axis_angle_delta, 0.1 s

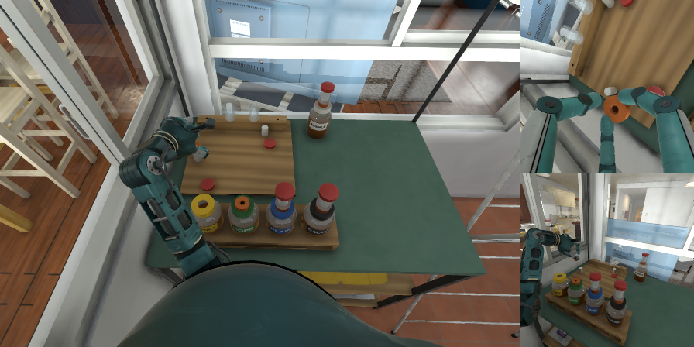R 593 105 193, 58 -20 -79, -74 26 -62, 29, tips 0 -18 149, 22 13 152, -23 13 152. Base. Head -8 55. Camera 101 -10 714, 57 -8 -82, -14 -99 0

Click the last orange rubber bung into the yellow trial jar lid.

position: -5.0 0.0 1.1; rotation: -0.05 0.07 -1.00 4.5; gripper: 1.4; thumb: 0.0 0.0 0.0; index: -0.8 -0.4 -0.3; middle: 0.7 -0.4 -0.3
base: 0.0 0.0 0.0
head: 0.2 0.0
